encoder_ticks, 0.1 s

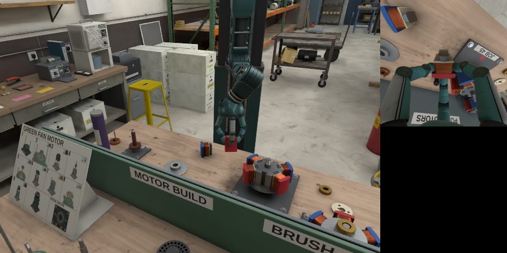R joints -10 -11 112 -34 -108 -62, 339 -15 885, 24 4 -97, 38 92 13, 25, tips 0 -27 151, 23 13 151, -7 4 151. Torso joints 809. Base. Camera 1159 -12 1383, -87 -17 -47, -17 98 -3
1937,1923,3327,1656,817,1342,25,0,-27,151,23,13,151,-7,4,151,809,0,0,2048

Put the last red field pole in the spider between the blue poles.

1957,1900,3403,1759,764,1572,10,0,4,135,-13,-7,125,28,-17,117,809,0,0,2048
